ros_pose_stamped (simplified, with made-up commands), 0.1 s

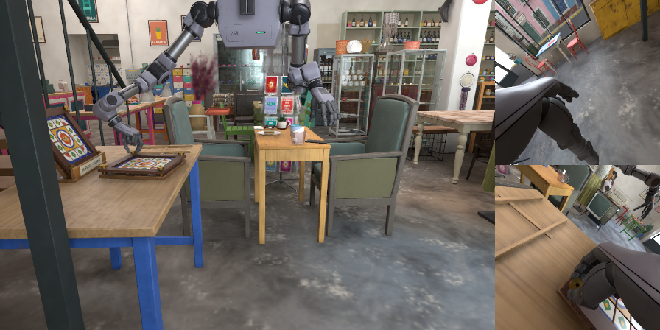R 263 -524 836, 0 -1 -100, -32 95 -1, 18, tips 15 29 124, 22 60 125, 5 63 124, -12 43 56, -28 40 51. L 280 319 983, 0 0 -100, -86 -50 0, 96, tips 15 12 123, 26 -105 124, 5 -106 125, -16 -106 122, -40 -102 103. Base. Camera 1601 232 1162, -95 -15 -27, -16 99 -1
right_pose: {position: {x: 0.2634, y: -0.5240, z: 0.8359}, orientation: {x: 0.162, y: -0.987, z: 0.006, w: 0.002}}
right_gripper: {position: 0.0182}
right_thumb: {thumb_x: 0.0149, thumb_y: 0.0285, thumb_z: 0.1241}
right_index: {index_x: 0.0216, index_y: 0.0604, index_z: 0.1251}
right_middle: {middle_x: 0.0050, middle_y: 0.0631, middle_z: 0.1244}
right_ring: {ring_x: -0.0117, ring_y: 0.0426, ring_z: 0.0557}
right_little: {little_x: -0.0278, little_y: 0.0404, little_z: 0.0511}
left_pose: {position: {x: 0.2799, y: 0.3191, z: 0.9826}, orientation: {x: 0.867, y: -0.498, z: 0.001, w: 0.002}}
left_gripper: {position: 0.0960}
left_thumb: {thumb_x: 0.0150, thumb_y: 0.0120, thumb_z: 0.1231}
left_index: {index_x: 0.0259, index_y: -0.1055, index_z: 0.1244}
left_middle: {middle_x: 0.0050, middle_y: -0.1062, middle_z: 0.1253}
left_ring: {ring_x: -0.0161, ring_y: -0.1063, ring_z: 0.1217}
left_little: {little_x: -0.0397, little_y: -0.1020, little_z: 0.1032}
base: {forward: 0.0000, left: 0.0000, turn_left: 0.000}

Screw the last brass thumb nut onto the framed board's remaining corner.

right_pose: {position: {x: 0.2642, y: -0.5198, z: 0.8349}, orientation: {x: -0.094, y: -0.996, z: 0.002, w: 0.001}}
right_gripper: {position: 0.0036}
right_thumb: {thumb_x: 0.0160, thumb_y: 0.0426, thumb_z: 0.1201}
right_index: {index_x: 0.0216, index_y: 0.0553, index_z: 0.1238}
right_middle: {middle_x: 0.0050, middle_y: 0.0553, middle_z: 0.1217}
right_ring: {ring_x: -0.0116, ring_y: 0.0426, ring_z: 0.0556}
right_little: {little_x: -0.0276, little_y: 0.0405, little_z: 0.0511}
left_pose: {position: {x: 0.2799, y: 0.3199, z: 0.9829}, orientation: {x: 0.867, y: -0.498, z: 0.001, w: 0.001}}
left_index: {index_x: 0.0259, index_y: -0.1054, index_z: 0.1244}
base: {forward: 0.0001, left: 0.0000, turn_left: 0.000}
